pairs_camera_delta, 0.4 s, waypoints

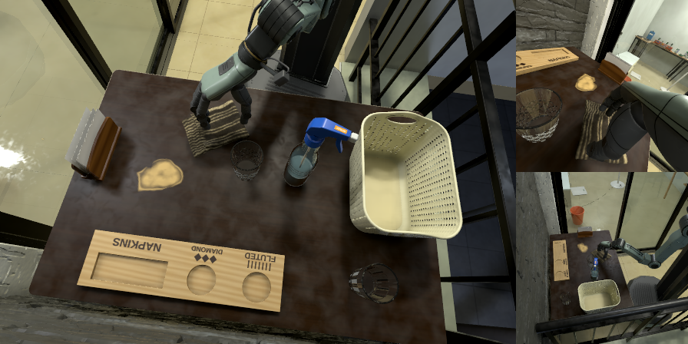R -81 -128 701, -2 56 83, -99 11 -10, 72, tips 19 11 149, 27 102 150, 5 102 150, -16 102 145. Base. Camera 1401, 6 -36 -93

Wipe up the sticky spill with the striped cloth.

position x=-28 y=+5 z=+21 rotation rx=+9.2 ry=-2.6 rz=-1.4 grip=-1 thumb thumb_x=+0 thumb_y=+0 thumb_z=+0 index index_x=+0 index_y=-1 index_z=+0 middle middle_x=+0 middle_y=+0 middle_z=+0 ring ring_x=+0 ring_y=+0 ring_z=+0 | base forward=+0 left=+0 turn_left=+0.0
